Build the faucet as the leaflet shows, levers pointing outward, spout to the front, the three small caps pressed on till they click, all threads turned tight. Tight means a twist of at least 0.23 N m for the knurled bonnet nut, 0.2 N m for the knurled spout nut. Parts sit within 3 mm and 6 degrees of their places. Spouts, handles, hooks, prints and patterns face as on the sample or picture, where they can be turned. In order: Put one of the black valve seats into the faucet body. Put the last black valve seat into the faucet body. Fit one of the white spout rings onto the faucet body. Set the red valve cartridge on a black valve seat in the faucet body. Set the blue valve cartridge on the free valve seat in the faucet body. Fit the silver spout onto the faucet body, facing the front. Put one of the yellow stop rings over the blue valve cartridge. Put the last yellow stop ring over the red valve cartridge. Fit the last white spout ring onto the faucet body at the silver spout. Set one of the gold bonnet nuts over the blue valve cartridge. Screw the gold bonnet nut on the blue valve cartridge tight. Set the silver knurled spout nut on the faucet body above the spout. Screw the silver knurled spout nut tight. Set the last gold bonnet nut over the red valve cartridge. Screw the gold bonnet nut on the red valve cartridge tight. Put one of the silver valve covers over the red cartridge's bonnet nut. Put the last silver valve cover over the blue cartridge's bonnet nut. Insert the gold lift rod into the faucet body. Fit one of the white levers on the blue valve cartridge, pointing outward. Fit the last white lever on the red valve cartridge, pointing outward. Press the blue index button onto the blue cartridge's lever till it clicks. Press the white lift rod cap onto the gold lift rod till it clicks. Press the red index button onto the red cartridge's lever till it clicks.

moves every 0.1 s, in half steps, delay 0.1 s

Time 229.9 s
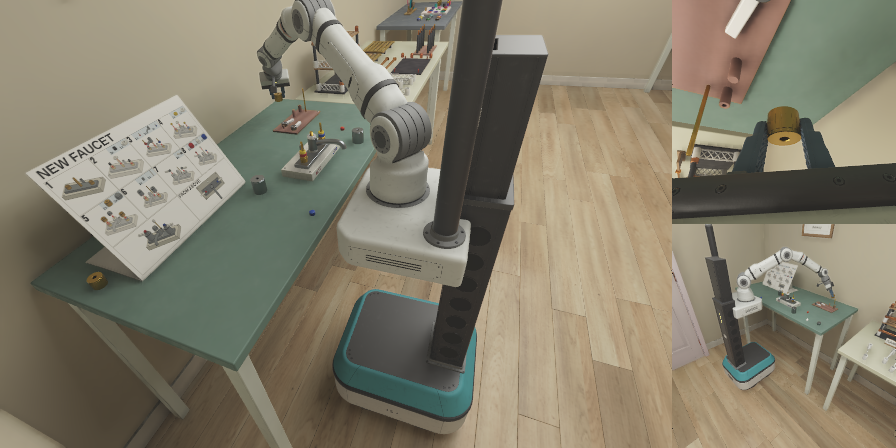C539 R429626614492583555401500486033e479540512

R551460409499508498500
R552464406498510501500
R554466405498510501500
R554472405500510500500
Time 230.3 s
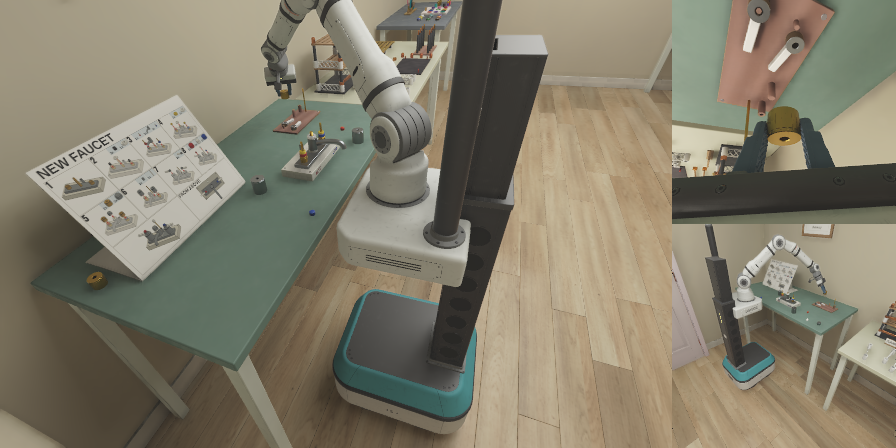C539 R440618596495584555400499492033e486521499

R554476405499510498500
R553478404499510498500
R555480403499510498500
R555484403500510500500
